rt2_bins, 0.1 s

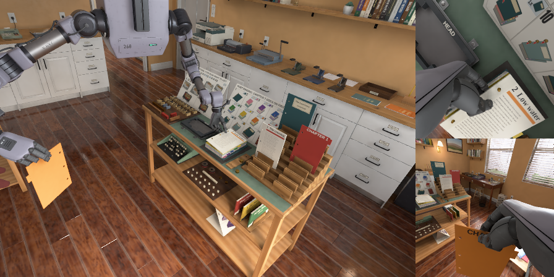R 421 -473 308, -19 49 -85, 81 57 15, 0, tips 15 41 124, 21 53 125, 5 52 125, -12 43 56, -28 40 51. L 256 432 60, 78 13 -61, 60 12 79, 12, tips 15 -34 124, 22 -60 126, 5 -61 124, -11 -40 65, -27 -38 59. Base. Camera 1238 -385 867, -67 48 -56, 53 84 8

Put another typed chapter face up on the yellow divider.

0 130 141 129 131 128 133 255 128 128 128 128 128 128 128 128 128 128 128 128 128 128 128 124 127 128 128 128 128 222 128 128 128 128 128 128 128 128 128 128 128 128 128 128 128 128 128 128
